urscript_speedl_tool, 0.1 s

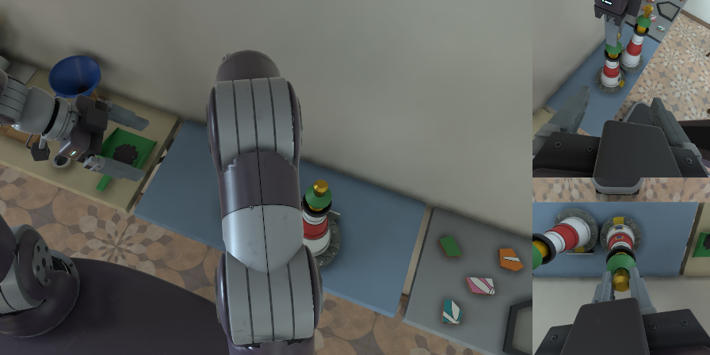R -31 808 469, 0 100 0, -98 0 20, 26. L -221 734 427, 73 69 3, 4 0 -100, 91. Base. Camera 1098, 0 89 45, 100 0 0

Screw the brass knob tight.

speedl(in_tool([0.000, 0.000, 0.000, -0.01, -0.01, 1.97]), a=5) # right
rq_move(200) # right
speedl(in_tool([0.000, 0.000, 0.000, 0.00, 0.00, 0.00]), a=5) # left
rq_move(7) # left
set_base([0.000, 0.000, 0.00])
